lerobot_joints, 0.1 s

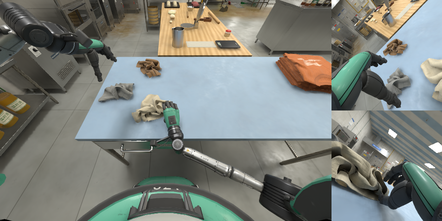R joints 17 26 -63 100 -76 -51 102, 486 3 835, 80 15 -57, 56 11 82, 34, tips 15 22 124, 21 71 125, 4 72 125, -13 72 122, -28 74 109. L joints 58 68 -40 119 62 -69 31, 521 236 1071, 16 -4 -99, -95 25 -17, 96, tips 15 12 123, 21 -102 126, 4 -106 125, -13 -107 121, -28 -105 102. Torso joints 278. Base. Head 0 48. Camera 117 0 1323, 60 0 -80, 0 -100 0
{"right_j1.pos": 16.9, "right_j2.pos": 26.3, "right_j3.pos": -62.8, "right_j4.pos": 100.1, "right_j5.pos": -76.5, "right_j6.pos": -50.6, "right_j7.pos": 101.9, "right_grip.pos": 36, "right_thumb_x.pos": 15.0, "right_thumb_y.pos": 22.4, "right_thumb_z.pos": 124.2, "right_index_x.pos": 20.9, "right_index_y.pos": 71.4, "right_index_z.pos": 124.9, "right_middle_x.pos": 4.2, "right_middle_y.pos": 72.1, "right_middle_z.pos": 125.2, "right_ring_x.pos": -12.7, "right_ring_y.pos": 72.3, "right_ring_z.pos": 121.5, "right_little_x.pos": -28.0, "right_little_y.pos": 74.3, "right_little_z.pos": 109.1, "left_j1.pos": 58.3, "left_j2.pos": 67.6, "left_j3.pos": -40.2, "left_j4.pos": 119.4, "left_j5.pos": 62.1, "left_j6.pos": -68.5, "left_j7.pos": 30.8, "left_grip.pos": 100, "left_thumb_x.pos": 15.1, "left_thumb_y.pos": 12.0, "left_thumb_z.pos": 123.1, "left_index_x.pos": 20.9, "left_index_y.pos": -101.6, "left_index_z.pos": 125.5, "left_middle_x.pos": 3.9, "left_middle_y.pos": -106.3, "left_middle_z.pos": 125.5, "left_ring_x.pos": -12.5, "left_ring_y.pos": -107.0, "left_ring_z.pos": 121.4, "left_little_x.pos": -28.0, "left_little_y.pos": -104.5, "left_little_z.pos": 102.1, "t1.pos": 277.6, "forward.pos": 0.0, "left.pos": 0.0, "turn_left.pos": 0.0, "pan.pos": 0.0, "tilt.pos": 48.0}

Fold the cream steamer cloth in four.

{"right_j1.pos": 17.3, "right_j2.pos": 26.2, "right_j3.pos": -62.6, "right_j4.pos": 99.6, "right_j5.pos": -76.3, "right_j6.pos": -50.2, "right_j7.pos": 101.9, "right_grip.pos": 36, "right_thumb_x.pos": 15.1, "right_thumb_y.pos": 22.1, "right_thumb_z.pos": 124.2, "right_index_x.pos": 20.9, "right_index_y.pos": 71.7, "right_index_z.pos": 124.8, "right_middle_x.pos": 4.2, "right_middle_y.pos": 72.2, "right_middle_z.pos": 125.2, "right_ring_x.pos": -12.7, "right_ring_y.pos": 72.2, "right_ring_z.pos": 121.5, "right_little_x.pos": -27.9, "right_little_y.pos": 74.2, "right_little_z.pos": 109.1, "left_j1.pos": 58.3, "left_j2.pos": 67.6, "left_j3.pos": -40.2, "left_j4.pos": 119.4, "left_j5.pos": 62.1, "left_j6.pos": -68.5, "left_j7.pos": 30.8, "left_grip.pos": 100, "left_thumb_x.pos": 15.3, "left_thumb_y.pos": 12.1, "left_thumb_z.pos": 123.2, "left_index_x.pos": 21.2, "left_index_y.pos": -105.8, "left_index_z.pos": 123.8, "left_middle_x.pos": 3.8, "left_middle_y.pos": -106.1, "left_middle_z.pos": 125.5, "left_ring_x.pos": -12.7, "left_ring_y.pos": -107.7, "left_ring_z.pos": 121.5, "left_little_x.pos": -27.9, "left_little_y.pos": -104.5, "left_little_z.pos": 102.3, "t1.pos": 277.6, "forward.pos": 0.1, "left.pos": -0.1, "turn_left.pos": 0.0, "pan.pos": -0.1, "tilt.pos": 48.0}
